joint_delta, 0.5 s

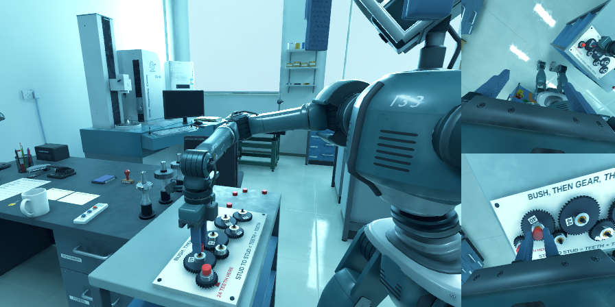R joints 78 33 -92 97 -101 83 -89, 460 -116 70, 0 1 -100, -44 -90 -1, 21. L joints -11 140 46 96 144 -103 40, 341 240 492, 0 0 -100, 0 -100 0, 110. Torso joints 419. Base. Camera 462 427 445, -14 -96 -26, -99 14 0

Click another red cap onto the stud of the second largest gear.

R483495491485486483494479 L497502500497500500499500 B500500500
